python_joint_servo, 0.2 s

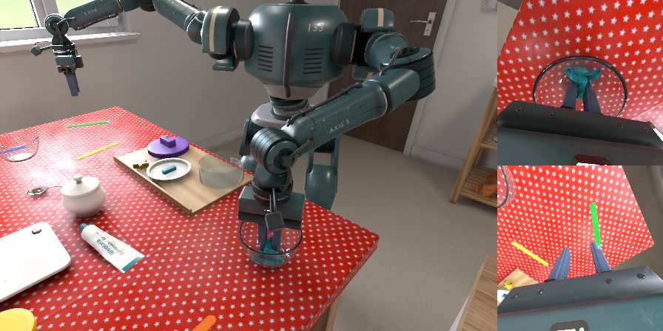R joints 41 123 -76 74 -56 71 3, 120 -736 897, 1 -1 -100, -82 -58 -1, 38. L joints 90 7 -110 60 100 -73 -129, 558 39 770, 1 1 -100, 0 -100 -1, 12. Torso joints 295. Base. Camera 983 105 1196, -84 -21 -50, -25 97 0
right.servo_j([0.715, 2.153, -1.323, 1.291, -0.981, 1.236, 0.053])
right.gripper.move(0.038)
left.servo_j([1.570, 0.125, -1.920, 1.040, 1.744, -1.271, -2.254])
left.gripper.move(0.012)
torso.move(0.295)
base.move(0.000, 0.000, 0.000)

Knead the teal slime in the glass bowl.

left.servo_j([1.580, 0.129, -1.914, 1.047, 1.747, -1.281, -2.252])
left.gripper.move(0.039)
